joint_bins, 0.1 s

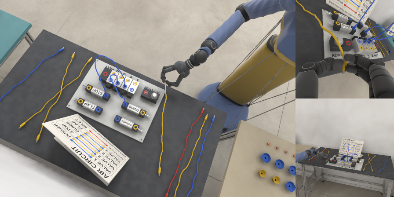R joints -31 16 21 125 -3 -54 88, 507 -584 102, 66 -39 -65, -10 -89 44, 2, tips 0 -14 158, 15 7 162, -15 13 159. Torso joints 922. Base. Camera 1057 -478 1251, -32 -10 -94, -56 82 10

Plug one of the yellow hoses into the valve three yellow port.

124 132 135 121 118 151 140 0 128 128 128 128 128 128 128 128 128 129 128 128 128
